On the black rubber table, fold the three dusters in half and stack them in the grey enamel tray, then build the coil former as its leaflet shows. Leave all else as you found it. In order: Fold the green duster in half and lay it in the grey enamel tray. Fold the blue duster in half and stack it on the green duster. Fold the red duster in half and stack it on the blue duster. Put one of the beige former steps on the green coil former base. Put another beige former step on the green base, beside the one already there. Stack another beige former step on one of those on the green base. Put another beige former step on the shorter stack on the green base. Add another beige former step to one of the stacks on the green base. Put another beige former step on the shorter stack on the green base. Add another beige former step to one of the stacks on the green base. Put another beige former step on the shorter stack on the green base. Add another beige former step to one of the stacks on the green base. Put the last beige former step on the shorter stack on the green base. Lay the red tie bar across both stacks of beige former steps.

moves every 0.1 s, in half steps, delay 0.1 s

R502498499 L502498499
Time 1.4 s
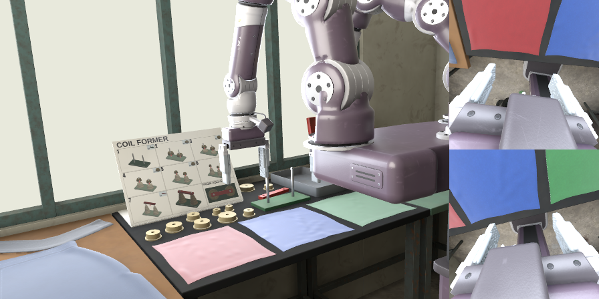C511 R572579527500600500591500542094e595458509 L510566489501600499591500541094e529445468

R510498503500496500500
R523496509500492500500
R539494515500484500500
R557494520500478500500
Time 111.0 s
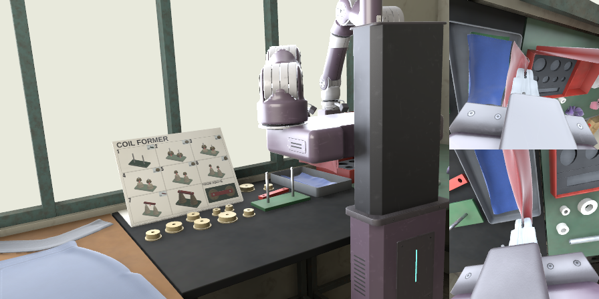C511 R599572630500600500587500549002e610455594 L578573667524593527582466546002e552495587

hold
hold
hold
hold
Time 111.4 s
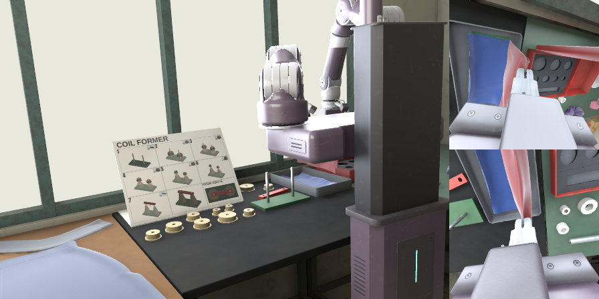C511 R599572629500600500587500549002e609455594 L578573667524593527582466546002e552495587

hold
R500500500 L501500498
R503504503 L503504503502500499500
R509508507 L507508504
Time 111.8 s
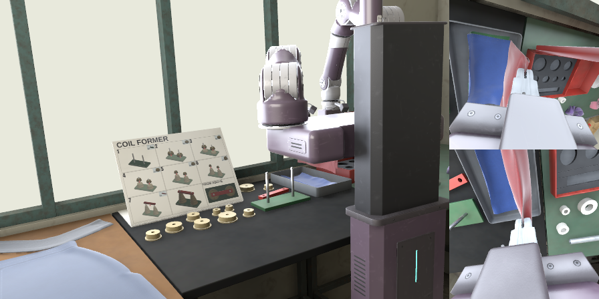C511 R600572630500600500587500549002e610456595 L578573668524593527582465546002e552496588

R511510505 L511510505505500497500
R513514504 L513516504
R513518504 L513518504505498497500
R511522505 L511520505
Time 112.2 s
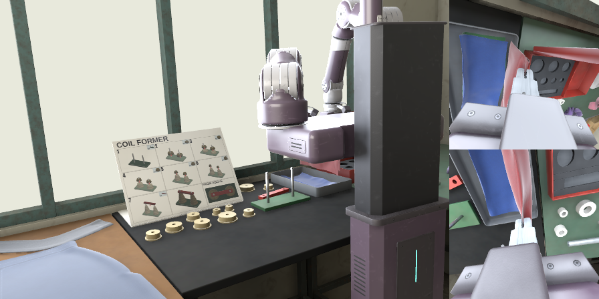C511 R603576632500600500587500549002e611458597 L582577669525592530581463545002e553500588

R509522505 L509522505
R510524503 L510524503
R508524502 L508524502
R502520499 L501520498
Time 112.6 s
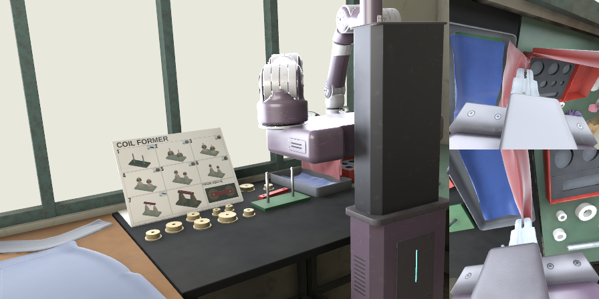C511 R605582633500600500587500549002e611462601 L583583671525592530581462546002e555506589

R493514494502500499500 L493514494
R483510487503500497500 L483510487499500502500
R476508483503500497500 L475508485
R473508484503500497500 L474508482498500501500
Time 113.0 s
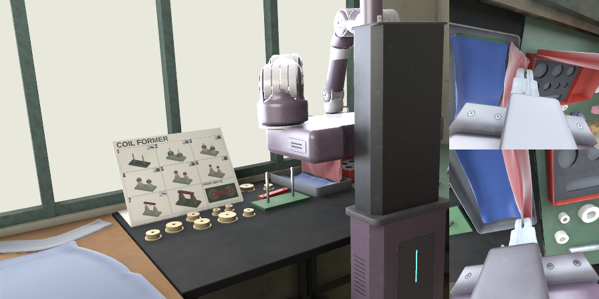C511 R602584631502600501587498549002e608464601 L581585669525592530581463546002e553505588

R475510485503500497500 L474510482498500501500
R477512485504500495500 L477510485
R479512486 L479512486498502501500
R479512486503500497500 L479514486
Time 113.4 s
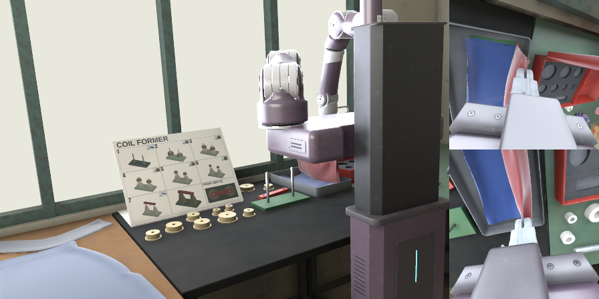C511 R597587629505600503587494549002e604466600 L576588666524593529581464546002e551503588

R481514486504500495500 L479516486498502501500
R481516486504500495500 L480516488498500501500
R481516486501500496500 L480514488498500501500
R482516489501500496500 L481516486498500501500
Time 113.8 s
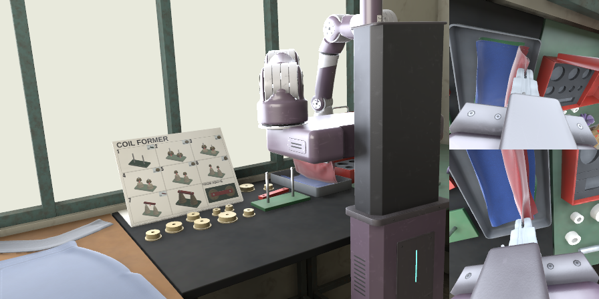C511 R593591626509599505587490549002e599469599 L571592664524593527582466546002e549504588

R482516489503500497500 L483518487
R483518487504500495500 L482518489
R483518487 L482518489498502501500
R482520489503500497500 L482518489
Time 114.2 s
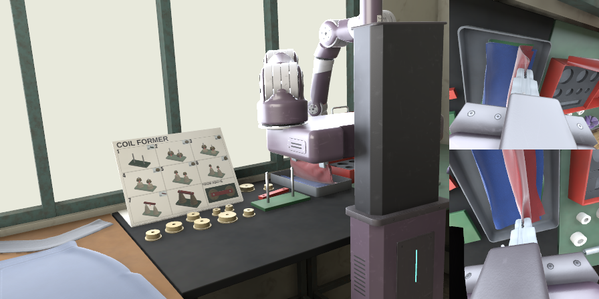C511 R590595624512599507586486549002e595473597 L568596662523594525582467546002e547505588

R484520489 L482518489
R484518489503500497500 L484518489498500501500
R484518489 L484520489
R485520487501500496500 L484520489
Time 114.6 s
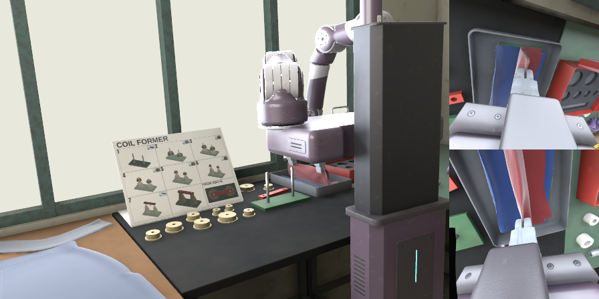C511 R586599623514599508586484548002e592478596 L565600660523595523583469546002e546508589

R484520489 L482520489498500499500
R484520489503500497500 L484520489
R486520490503500497500 L484518489498502501500
R486520490503500497500 L484518489
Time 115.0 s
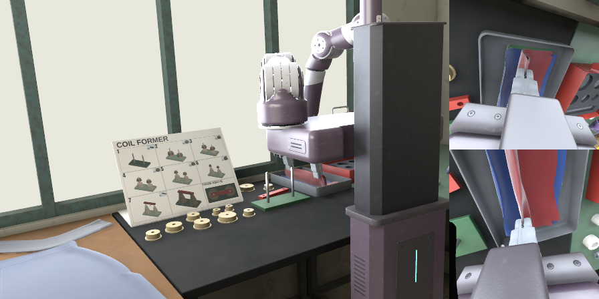C511 R583604621517598509586481548002e588482595 L562605659523595522583469547002e544511589

R486518490503500497500 L486518490498500501500
R486518490 L486520490496500501500
R488516490 L488516490
R492512491 L491512493498500501500
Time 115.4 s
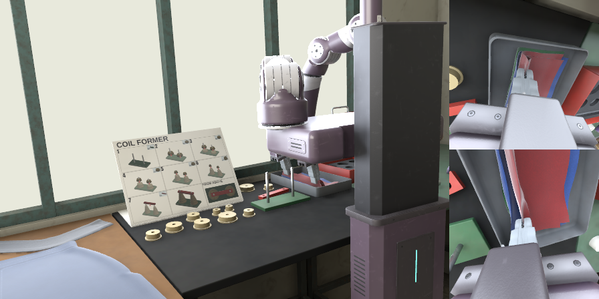C511 R580608619518598510585479548002e585487594 L559609657522596519584471547002e543514589

R495506495 L495506495498500501500
R499502498
L499500498
hold
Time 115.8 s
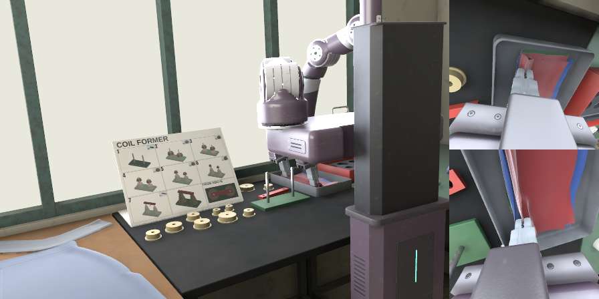C511 R580609619518598510585479548002e585488594 L558610657522596518584472547002e542515589

hold
R499498498501500498500 L499496498
R497496495501500496500 L499494498501502498500
R495494495502500494500 L495494496504502495500
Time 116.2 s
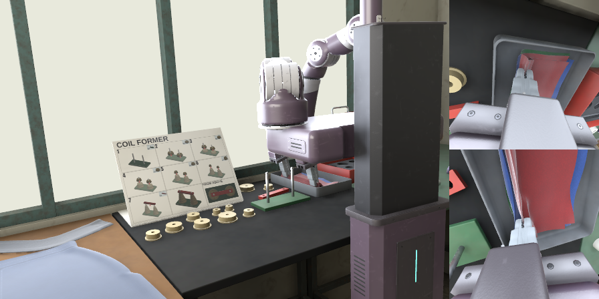C511 R579609619519598511585478548002e584488593 L558610657522596518584472547002e542515589

R495492495504500495500 L493492494504500493500
R495492495504500493500 L493490494505500491500
R493490494505500491500 L493490494505500491500
R493490494505500491500 L493490494505500491500
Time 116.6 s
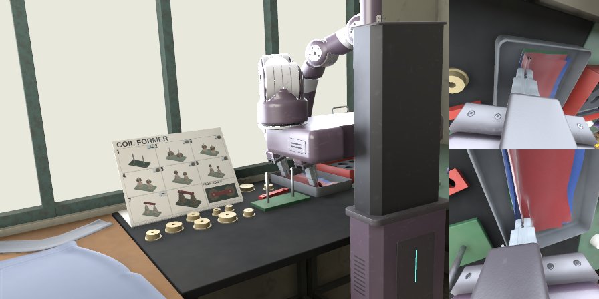C511 R578608618524596513584473547002e582488591 L557609656528594521582465546002e540512588

R495492496504500493500 L493490496507500491500
R495494496504500495500 L495492496504500493500
R497496497504500495500
L499498496501500498500
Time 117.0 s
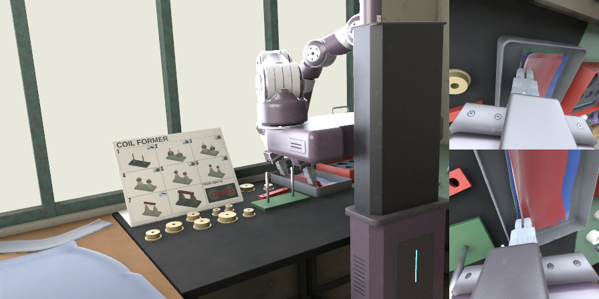C511 R577607617529594516582467546002e581488589 L556607656532592524580460545002e538511588

hold
hold
L501496498
hold
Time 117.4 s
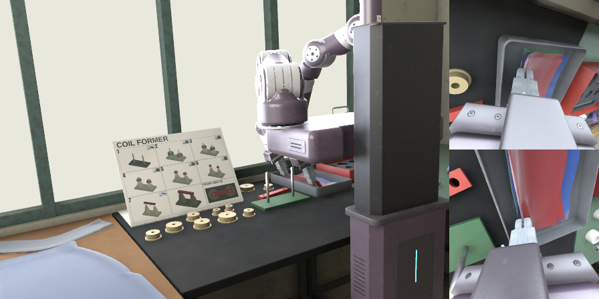C511 R577607617529594516582467546002e580488589 L556607655532591524580460545002e537510587

hold
hold
R502498499
hold
R501498498
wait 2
R501500498500500500513 L501500498500500500513
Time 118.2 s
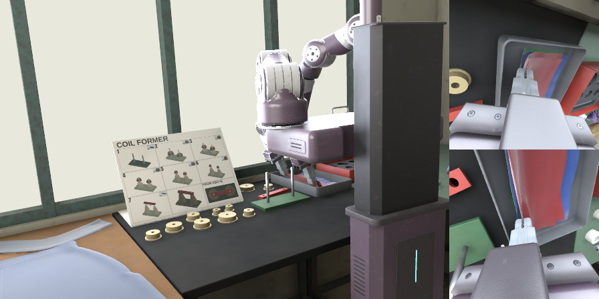C511 R577607617529594516582467546002e580488589 L556607655532591524580460545002e537510587

R501502498500500500526 L501502498500500500526
R501502498 L501502498
hold
hold
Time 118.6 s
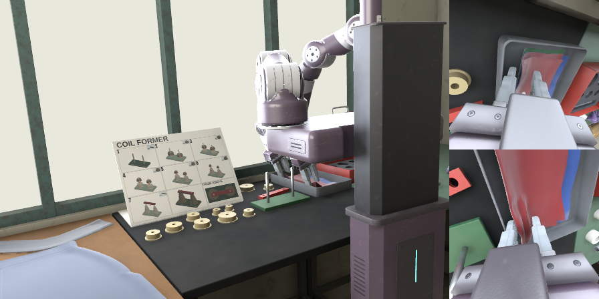C511 R577607617529594516582467546028e580489589 L556608655532592524580460545028e537511588

R499496498 L499496498
R495488496 L495488495
R491478493 L490478491
R488464490 L486464490
